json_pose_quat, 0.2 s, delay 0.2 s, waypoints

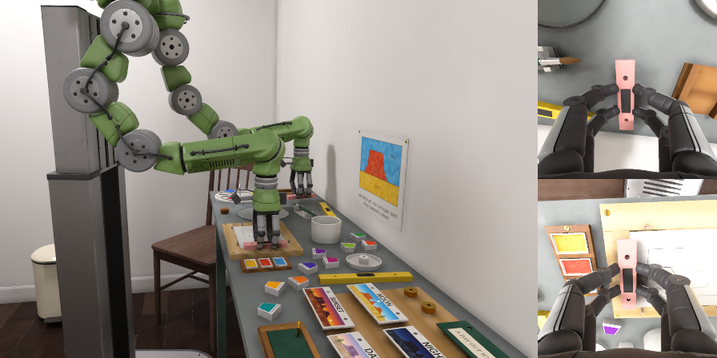R 394 -167 32, 0 0 -100, -17 99 0, 17, tips 18 -16 145, 18 17 145, -18 17 145, -18 -16 146. L 534 354 37, 0 0 -100, -29 96 0, 16, tips 19 13 145, 18 -19 145, -18 -18 146, -18 15 145. Base. Camera 381 -1184 413, 2 98 -20, 100 -2 1
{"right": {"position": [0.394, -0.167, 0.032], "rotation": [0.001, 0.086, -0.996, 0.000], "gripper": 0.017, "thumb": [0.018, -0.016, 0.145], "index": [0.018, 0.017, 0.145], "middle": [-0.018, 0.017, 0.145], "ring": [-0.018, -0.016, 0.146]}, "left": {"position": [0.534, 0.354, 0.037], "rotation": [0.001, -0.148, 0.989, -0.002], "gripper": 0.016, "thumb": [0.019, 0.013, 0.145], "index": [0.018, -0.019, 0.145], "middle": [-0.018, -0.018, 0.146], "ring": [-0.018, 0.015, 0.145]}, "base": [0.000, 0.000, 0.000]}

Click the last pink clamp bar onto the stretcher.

{"right": {"position": [0.397, -0.170, 0.059], "rotation": [0.000, 0.088, -0.996, -0.005], "gripper": 0.022, "thumb": [0.018, -0.020, 0.145], "index": [0.018, 0.021, 0.145], "middle": [-0.018, 0.021, 0.145], "ring": [-0.018, -0.019, 0.146]}, "left": {"position": [0.503, 0.296, 0.094], "rotation": [0.000, -0.148, 0.989, -0.002], "gripper": 0.001, "thumb": [0.019, -0.029, 0.112], "index": [0.018, 0.038, 0.093], "middle": [-0.018, 0.039, 0.092], "ring": [-0.018, -0.038, 0.096]}}
